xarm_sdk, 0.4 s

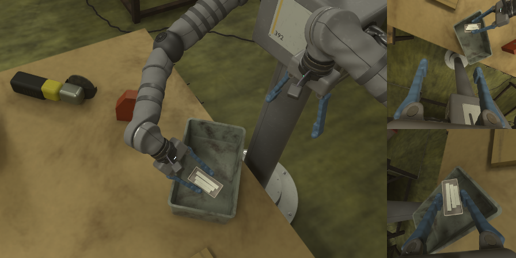R 511 98 872, -46 55 -69, 88 20 -43, 46. L 358 211 1192, 0 0 -100, 6 -100 0, 124. Camera 954 470 1898, -42 -42 -80, -77 63 8
right.set_servo_cartesian([510.9, 98.5, 872.3, -148.3, -35.3, 83.3])
right.set_gripper_position(314)
left.set_servo_cartesian([358.3, 210.8, 1192.3, 179.9, 0.1, 3.6])
left.set_gripper_position(850)

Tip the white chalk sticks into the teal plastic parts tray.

right.set_servo_cartesian([510.8, 98.8, 869.6, -134.6, -6.0, 46.4])
right.set_gripper_position(306)
